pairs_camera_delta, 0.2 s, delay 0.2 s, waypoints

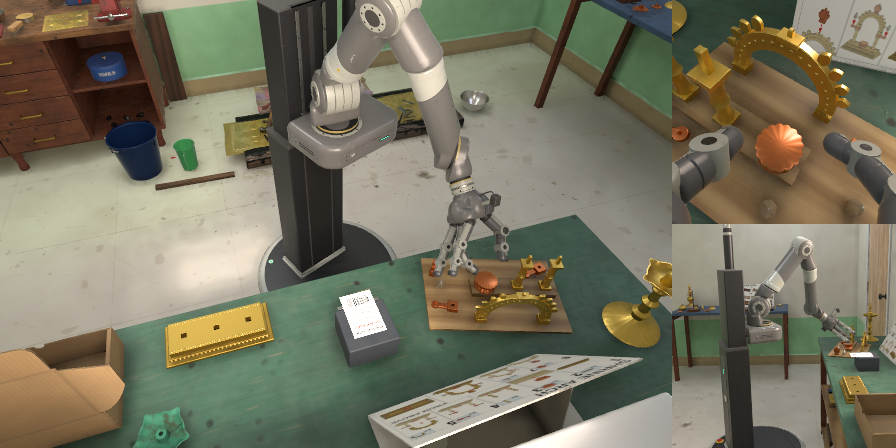R 371 88 1091, 32 95 -1, -88 29 -36, 67, tips 0 -46 176, 30 124 157, 0 44 178, -30 125 157. Base. Camera 960, -1 -69 -72

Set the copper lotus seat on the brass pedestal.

position x=+3 y=+28 z=+20 grip=+1 thumb thumb_x=+0 thumb_y=+0 thumb_z=+0 index index_x=+0 index_y=+0 index_z=+0 middle middle_x=+0 middle_y=+0 middle_z=+0 ring ring_x=+0 ring_y=+0 ring_z=+0
